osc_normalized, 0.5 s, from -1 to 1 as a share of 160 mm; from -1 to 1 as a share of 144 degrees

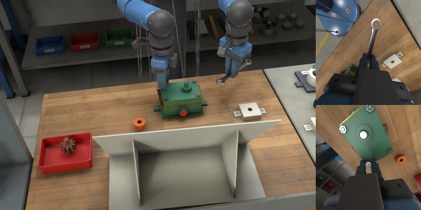R 475 -41 89, 0 0 -100, 96 -26 0, 20. L 434 194 87, 0 0 -100, 76 65 1, 13. Base. Camera 1353 -45 839, -72 -1 -70, 2 100 -4

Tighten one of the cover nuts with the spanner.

[-0.003, 0.001, -0.001, 0.000, 0.001, 0.435, 0.57, 0.000, 0.000, 0.000, 0.000, 0.000, 0.000, 1.00, 0.000, 0.000, 0.000]
